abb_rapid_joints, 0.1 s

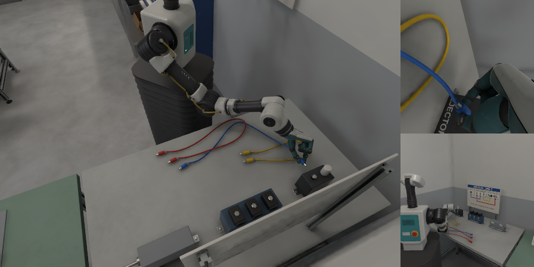R joints 43 -5 76 -6 -62 -57, 707 -233 927, 47 -52 -72, 73 68 -1, 2, tips 12 34 124, 16 59 126, 7 45 62, -10 43 56, -22 42 51. Torso joints 317. Base. Camera 585 -808 1700, -30 52 -80, 88 47 -3
MoveAbsJ [43.1,-4.6,76.5,-5.6,-61.8,-57.3], vmax, fine, tool0;
g_MoveTo 2.4;
Set_thumb [12.2,34.3,124.1];
Set_index [15.6,58.8,125.9];
Set_middle [6.6,44.7,62.1];
Set_ring [-10.0,42.9,55.7];
Set_little [-22.2,42.2,50.7];
Set_torso [316.6];
Set_base [0.0,0.0,0.0];

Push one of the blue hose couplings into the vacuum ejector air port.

MoveAbsJ [41.1,-2.3,78.1,2.3,-60.3,-63.5], vmax, fine, tool0;
g_MoveTo 0.0;
Set_thumb [16.3,50.8,118.6];
Set_index [18.5,42.3,119.4];
Set_middle [6.5,44.8,62.6];
Set_ring [-10.1,43.0,55.4];
Set_little [-21.9,42.3,50.8];
